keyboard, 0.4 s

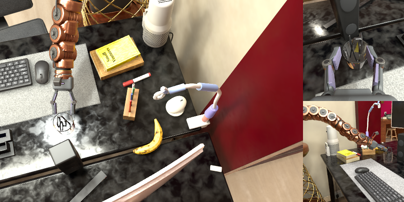R -232 1179 390, 2 46 -89, -100 1 -2, 56. Camera 1309, 9 93 35, 100 -9 0

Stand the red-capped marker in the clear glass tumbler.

> d23 r27 w46 i5 e5 l4
